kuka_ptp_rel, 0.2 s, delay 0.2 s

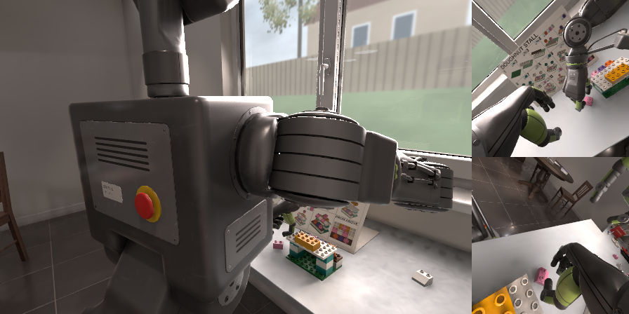R joints 71 26 -93 86 103 -52 -54, 429 3 798, 0 -1 -100, -23 97 -1, 14, tips 17 27 106, 18 68 107, 6 44 74, -10 40 66, -21 39 60. L joints 74 48 -78 134 50 -81 65, 404 105 946, 0 0 -100, -94 34 0, 40, tips 15 -19 125, 24 -74 126, 6 -74 125, -10 -40 66, -21 -39 59. Torso joints 407. Base. Camera -236 -300 1234, 80 56 -22, 56 -82 -3

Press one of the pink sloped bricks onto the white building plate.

R: PTP_REL {A1 -1.00, A2 -0.69, A3 0.19, A4 -1.62, A5 0.61, A6 -1.14, A7 -3.35}
R: GRIP(14.1)
L: GRIP(40.1)
